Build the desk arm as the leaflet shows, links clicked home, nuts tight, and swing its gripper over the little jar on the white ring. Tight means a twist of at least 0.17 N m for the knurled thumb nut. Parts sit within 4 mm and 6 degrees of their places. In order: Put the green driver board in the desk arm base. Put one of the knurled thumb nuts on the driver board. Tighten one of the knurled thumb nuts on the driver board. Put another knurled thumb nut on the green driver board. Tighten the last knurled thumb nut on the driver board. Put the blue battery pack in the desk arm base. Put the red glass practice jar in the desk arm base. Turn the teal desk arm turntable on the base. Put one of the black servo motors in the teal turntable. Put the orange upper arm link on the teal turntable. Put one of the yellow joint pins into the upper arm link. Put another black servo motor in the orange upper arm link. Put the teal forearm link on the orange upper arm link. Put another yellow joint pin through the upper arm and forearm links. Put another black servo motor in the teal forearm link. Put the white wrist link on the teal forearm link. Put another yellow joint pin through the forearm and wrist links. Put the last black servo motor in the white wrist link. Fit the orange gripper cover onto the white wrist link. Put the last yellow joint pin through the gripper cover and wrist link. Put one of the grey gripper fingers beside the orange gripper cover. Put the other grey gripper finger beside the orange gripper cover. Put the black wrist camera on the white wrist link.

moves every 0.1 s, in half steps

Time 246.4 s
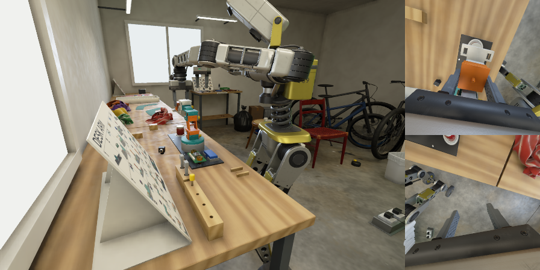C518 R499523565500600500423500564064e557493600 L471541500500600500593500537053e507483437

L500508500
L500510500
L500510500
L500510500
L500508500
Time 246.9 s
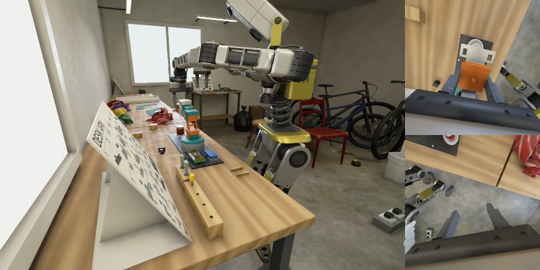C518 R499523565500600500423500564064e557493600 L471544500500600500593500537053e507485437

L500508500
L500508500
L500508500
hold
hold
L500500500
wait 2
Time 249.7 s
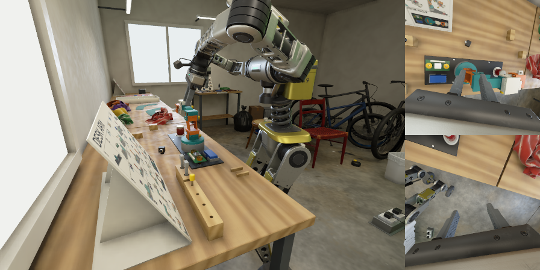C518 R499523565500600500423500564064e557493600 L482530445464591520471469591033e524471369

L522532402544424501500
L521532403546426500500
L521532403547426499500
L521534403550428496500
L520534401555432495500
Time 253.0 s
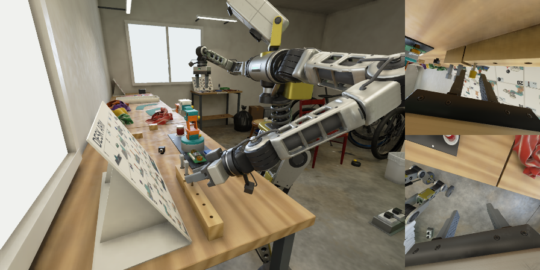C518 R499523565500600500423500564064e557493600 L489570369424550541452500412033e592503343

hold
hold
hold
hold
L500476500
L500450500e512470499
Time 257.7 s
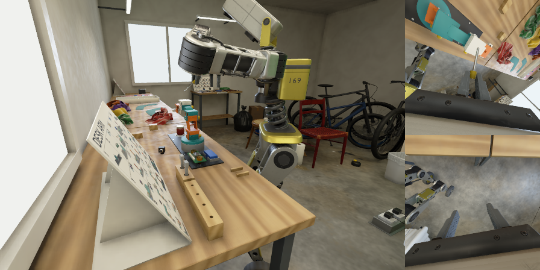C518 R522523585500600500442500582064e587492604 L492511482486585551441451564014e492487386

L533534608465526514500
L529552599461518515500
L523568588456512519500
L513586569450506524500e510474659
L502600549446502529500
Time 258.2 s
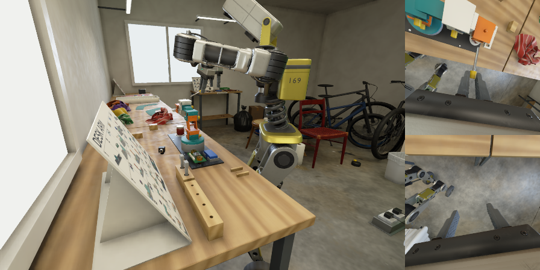C518 R522523585500600500442500582064e587493604 L498527507477596516459475588014e486478431

L492604526449500532500
L486596508453500531500
L482574496466500524500
L482548493481500515500
L491524495
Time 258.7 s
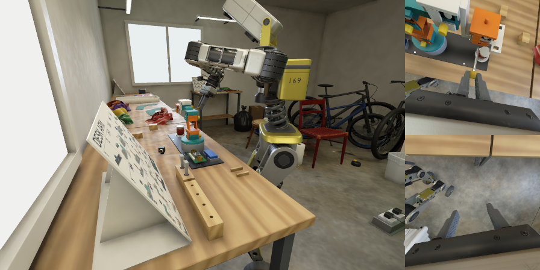C518 R522523585500600500442500581064e587493604 L494548510454587482462499593014e493482455

L498508497498500501500
hold
hold
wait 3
L498500501
L496500501502502499500
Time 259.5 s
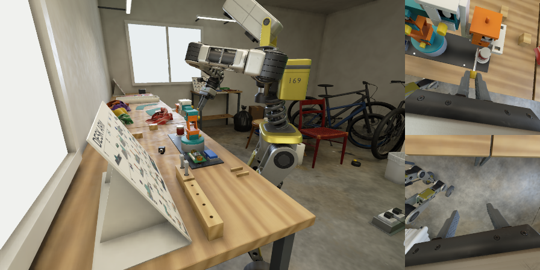C518 R522523585500600500442500582064e587493604 L494549510454586481462500593014e493482456

L493500501
L492500499
L489500496
L489500496
L489500496
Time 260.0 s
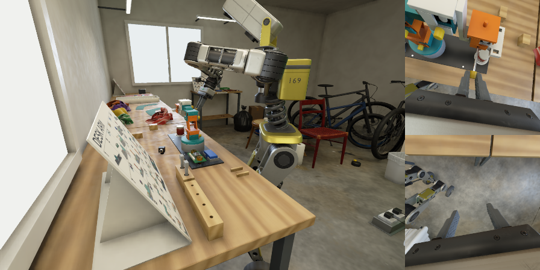C518 R522523585500600500442500582064e587493604 L492549509454587482463500593014e492482454

L489498496
L491498495
L491500495
L489500496
L489500496
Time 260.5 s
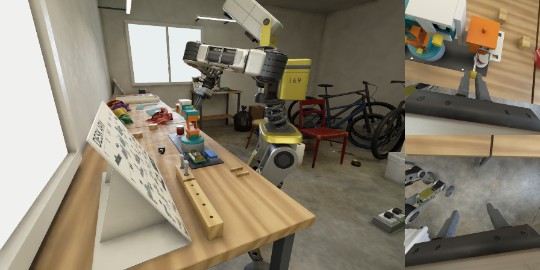C518 R522523585500600500442500582064e587493604 L489549508454587482463500593014e492482452

L489500496
L489500496
L489500496
L490500497
L490500497
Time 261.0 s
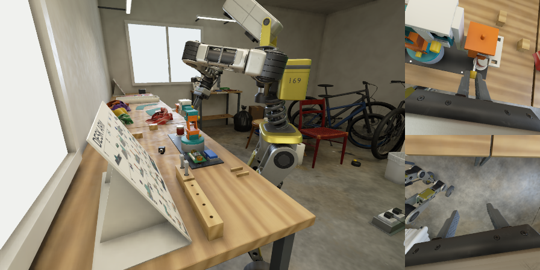C518 R522523585500600500442500582064e587493604 L486549507454587482463500593014e491482450

L489500496
L489500496
L489500496
L489500496
L489500496
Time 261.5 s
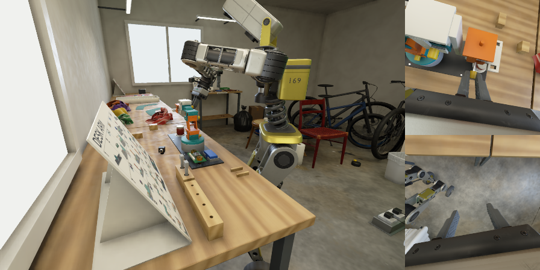C518 R522523585500600500442500582064e587493604 L483549506454587482463499593014e490482449

L491500495
L491500495
L489500496
L489500496
L490500497
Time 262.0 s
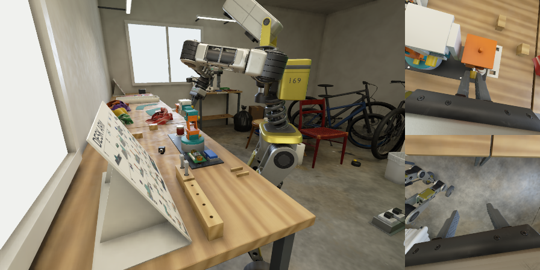C518 R522523585500600500442500582064e587493604 L480549504454587482463500593014e489482447

L490500497
L492500496
hold
hold
hold
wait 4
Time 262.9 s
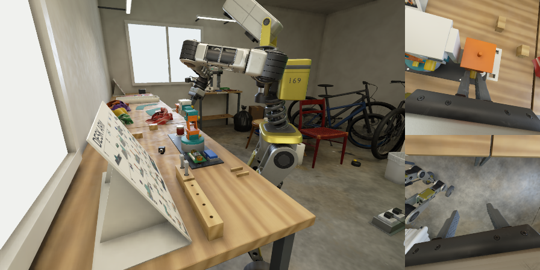C518 R522523585500600500442500582064e587493604 L479549504454587482463499593014e489482446

L500500500500500500515
L500500500500500500512
hold
hold
L505488504
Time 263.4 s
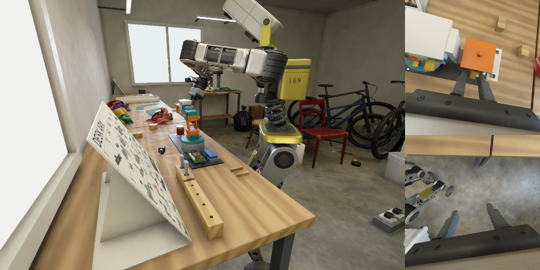C518 R522523585500600500442500582064e587493604 L479549504454587482463499593026e489482446

L515468506499502498500
L516444505498504497500
L510424500496510495500
L498412484494516492500
L483406465491522489500
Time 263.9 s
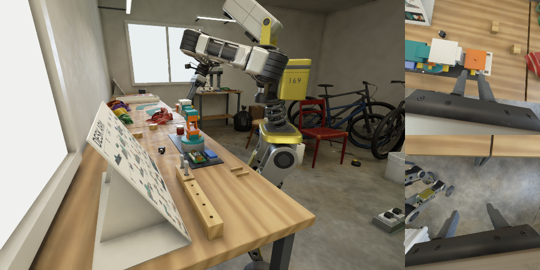C518 R522523585500600500442500582064e587493604 L481530502456588483472505596026e490473443

L470416442492526486500
L459438421491530485500
L454466402489534483508
L457488392488538481500
L461506388490540480500
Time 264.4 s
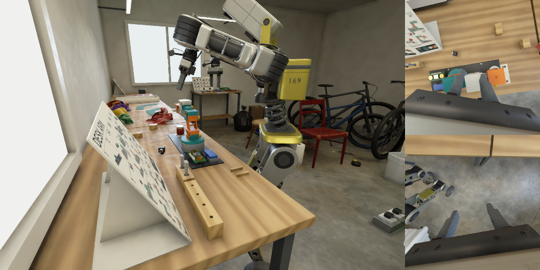C518 R522523585500600500442500582064e587493604 L469519478466593487505515599034e488469416

L469520385491540482500
L476530384491540482500
L483536384492542483500e533532389
L492540385494542482500e543530393
L499542387495542481500
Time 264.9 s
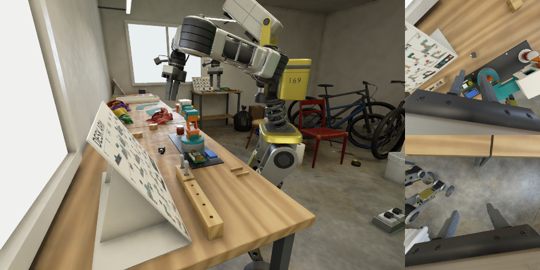C518 R522523585500600500442500582064e587492604 L465528446479597492545517588034e495478384

L506546387497544482500
L511548387496544485500
L520548388497542487500
L527548391499540486500
L533550393499538486500
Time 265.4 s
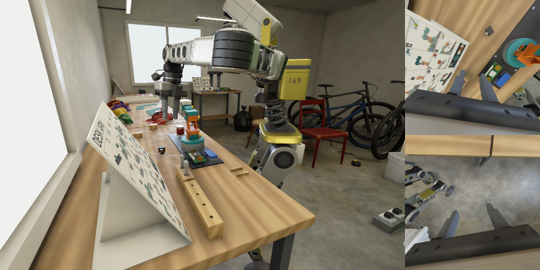C518 R522523585500600500442500582064e587493604 L470541416490599497577509563034e515489360

L539552397500536487500
L544554403501534489500
L547556413503530490500
L538556435501524492500
L521552466501516494500
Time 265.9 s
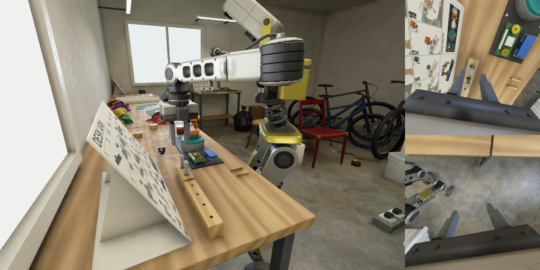C518 R522523585500600500442500582064e587493604 L480556393499600500592501540034e537495349

L509536485500508497500
L502516496
hold
hold
hold
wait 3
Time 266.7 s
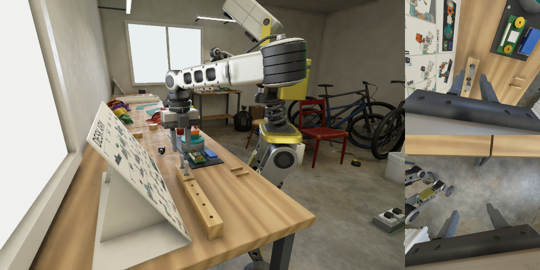C518 R522523585500600500442500582064e587493604 L481560392500600500593500538034e538495349

L500516500500502500500
L501532502500504500500
L501536502500504500500
L498528501
L500516500
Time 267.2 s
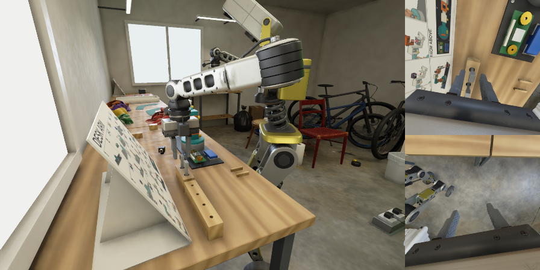C518 R522523585500600500442500582064e587493604 L481567393500600500593500536034e536496349

hold
hold
L500500500500502500466
hold
hold
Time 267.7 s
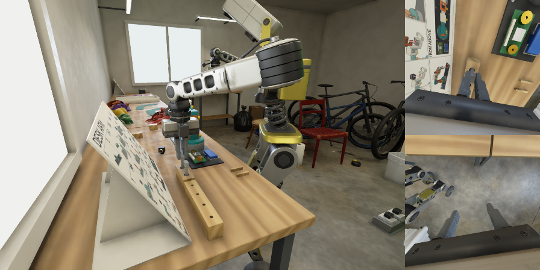C518 R522523585500600500442500582064e587493604 L481567393500600500594500535011e536496349

hold
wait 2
L500472500
L500446500
L498436507
L496440521
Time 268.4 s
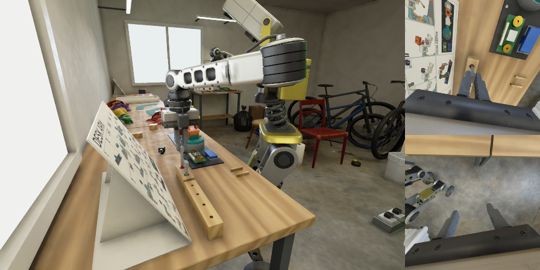C518 R522523585500600500442500582064e587493604 L481558393500600500594500535011e538495349

L488444550
Re500502500 L481448580e431482526
L476452602
L472454610500498500500
L473460615
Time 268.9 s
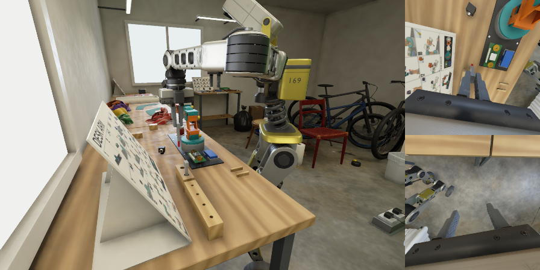C518 R522523585500600500442500582064e587493604 L476544415500600500594500535011e519490357

L471464616
L471466616e414470585
L470468617e423466590
L471470619e432470596
L471472619
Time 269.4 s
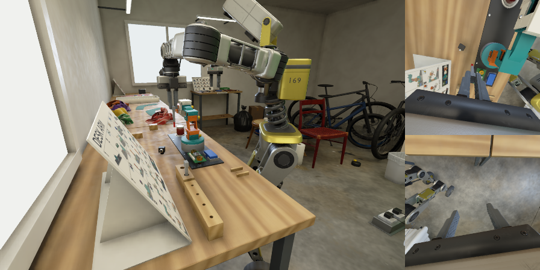C518 R522523585500600500442500582064e587493604 L468534447500600500593500536011e496482381

L468474619
L468474619
L468476619501498502500
L468478619
L471478619
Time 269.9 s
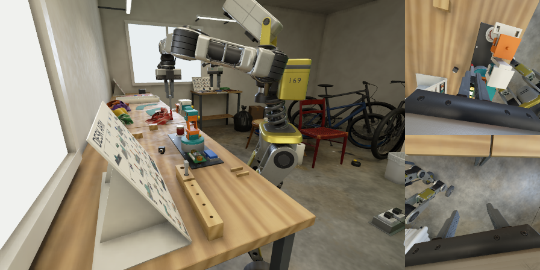C518 R522523585500600500442500582064e587493604 L459527480500600500593500537011e486478413

L472478618
L481478609
L492480595
L509486564
L523494533
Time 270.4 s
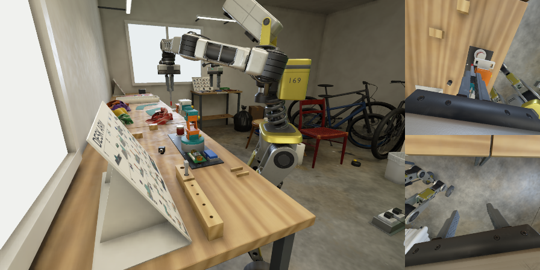C518 R522523585500600500442500582064e587493604 L457522507500600500593500537011e489477443

L519512511
L510528503
L503524500
hold
hold
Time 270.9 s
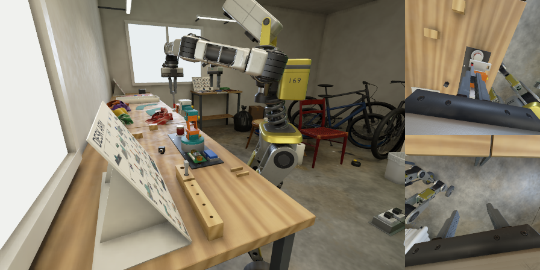C518 R522523585500600500442500582064e587493604 L460526509500600500593500537011e489478443

hold
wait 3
L500502500
L499504498
L499508498
L500510500
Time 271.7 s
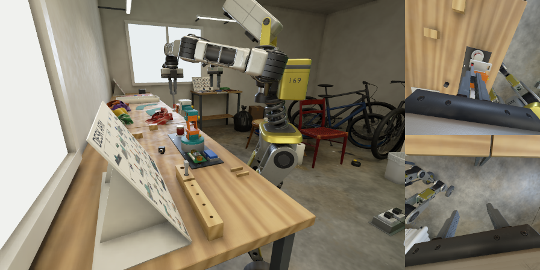C518 R522523585500600500442500582064e587493604 L460527508500600500593500537011e488479442

L500510500
L500510500
L500512500
L500512500
L500510500
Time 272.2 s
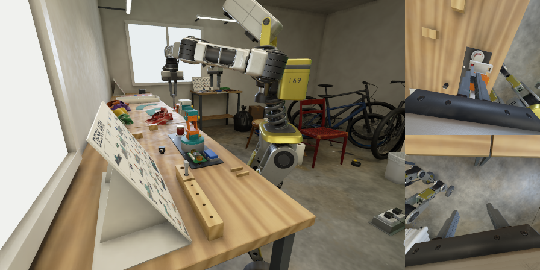C518 R522523585500600500442500582064e587493604 L460530508500600500593500537011e488480442

L500510500
L500512500
L500512500
L500512500
L500510500
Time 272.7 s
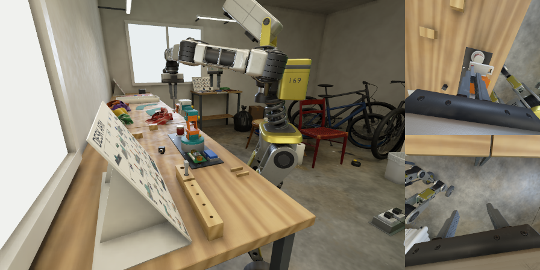C518 R522523585500600500442500582064e587493604 L460533508500600500593500537011e488482442

L500510500
L500512500
L500512500
L500512500
L500512500
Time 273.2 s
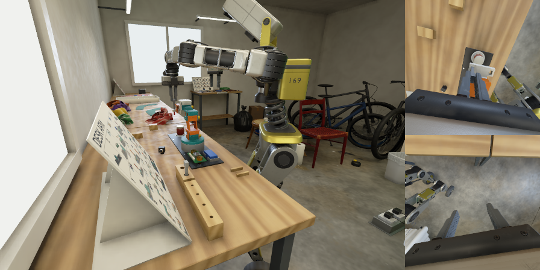C518 R522523585500600500442500582064e587493604 L460536508500600500593500537011e487483442

L500512500
L500510500
L500510500
L500510500
L500512500
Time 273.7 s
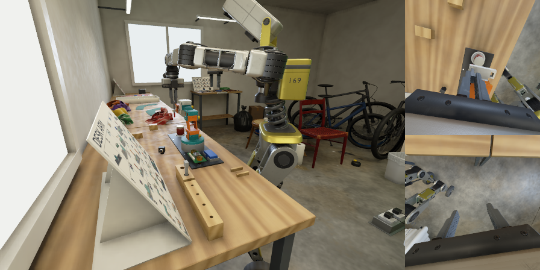C518 R522523585500600500442500582064e587493604 L460539508500600500593500537011e487485442

L500512500
L500512500
L500510500
L500510500
L500512500
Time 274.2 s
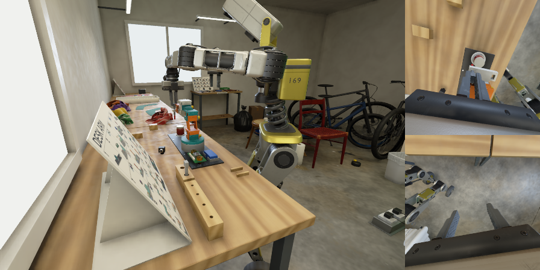C518 R522523585500600500442500582064e587493604 L460543509500600500593500537011e487486441

L500512500
L500512500
L500512500
L500512500
L500510500
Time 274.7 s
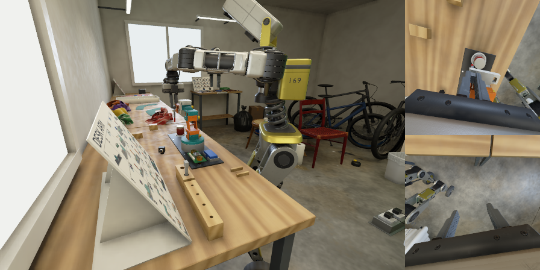C518 R522523585500600500442500582064e587493604 L460546508500600500593500537011e487488441

L500508500
hold
hold
L500502500500500500514
L500502500500500500512
hold
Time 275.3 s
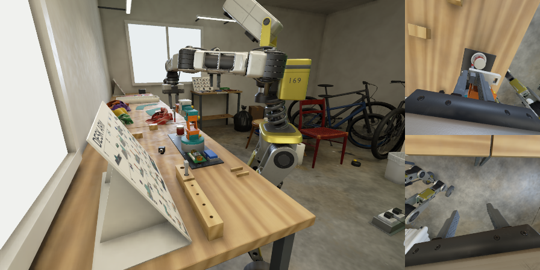C518 R522523585500600500442500582064e587493604 L460547508500600500593500537023e487488441

hold
L500484500
L500458497
L502436486
L507424467
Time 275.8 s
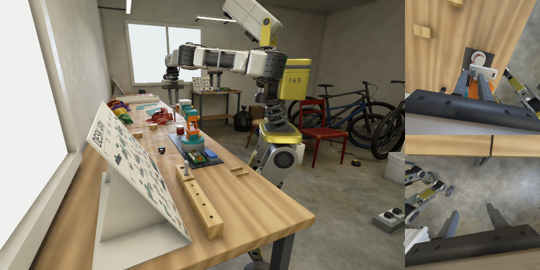C518 R522523585500600500442500582064e587493604 L460539507500600500593500537023e487484440

L513428439e494456434
L519444410e496458400
L523462389e497476386
L524478380e505488379
L524490380499500498511
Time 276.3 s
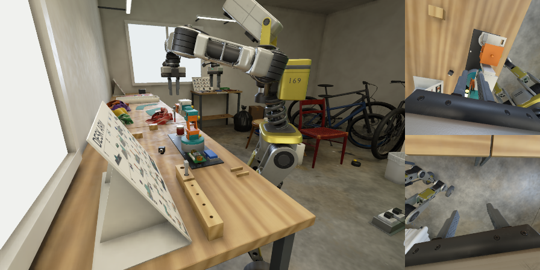C518 R522523585500600500442500582064e587493604 L464525486499600501593501537023e486476413

L525498379
L525504379
L524510378
L525514379
L525516379
